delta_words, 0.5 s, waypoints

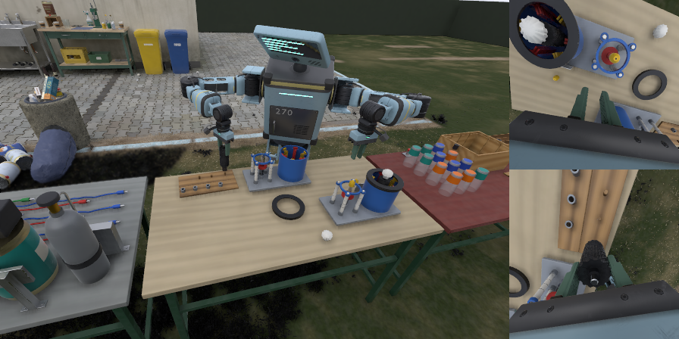R -129 662 1050, 0 100 0, -68 0 74, 49. L 480 561 889, 0 100 0, -95 0 -33, 23. Base. Camera 833, 3 59 80, 100 -4 0

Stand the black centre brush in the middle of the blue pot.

R right 35 up 118 away 3 ccw 11 close 4 L right 0 B500500500
